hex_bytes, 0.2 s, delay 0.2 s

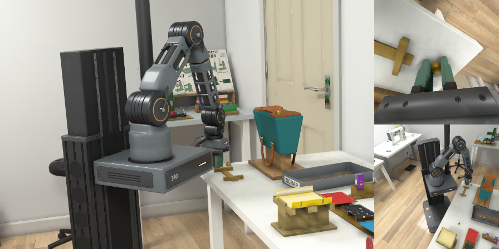R 81 528 2005, 1 100 0, -79 0 62, 18. Base. Camera 543, -1 18 98, 100 6 0

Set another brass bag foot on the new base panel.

7FD7F87668008027D5FFF800800800
